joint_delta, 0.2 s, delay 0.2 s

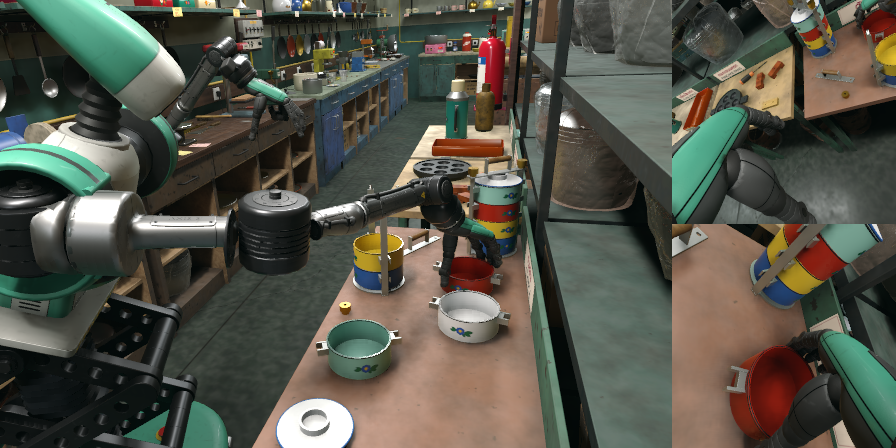R joints 106 5 -90 45 71 -50 13, 776 14 36, 6 -11 -99, 86 51 0, 96, tips 15 -19 119, 21 110 122, 4 110 123, -13 111 120, -28 97 106. L joints -4 76 70 133 89 -98 29, 425 362 275, 0 0 -100, -100 0 0, 96, tips 15 12 123, 23 -106 124, 6 -106 125, -10 -40 66, -22 -39 60. Torso joints 66. Base. Camera 433 -803 507, 10 92 -38, 99 -13 -6

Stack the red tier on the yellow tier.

R500499500499500500499496t500505503i500497502m500492502r500492502l500493503 Lt500500500i500500500m500500500r500500500l500500500 B500500500
